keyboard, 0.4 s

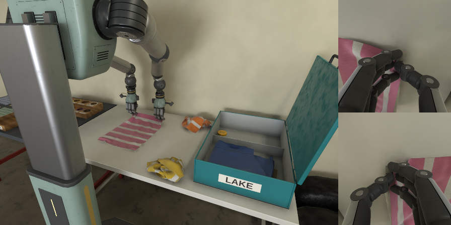R -63 596 1254, 0 100 0, -40 0 -92, 0, tips 0 -10 145, 23 -2 144, 0 8 148, -23 -3 144. L -263 595 1351, 0 100 1, 41 -1 91, 0, tips 0 8 144, 23 4 144, 0 -8 148, -23 4 144. Base. Camera 648, 0 41 91, 100 1 0

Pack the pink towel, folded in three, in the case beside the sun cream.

R> a3 r9 s8 L> a4 r9 s7
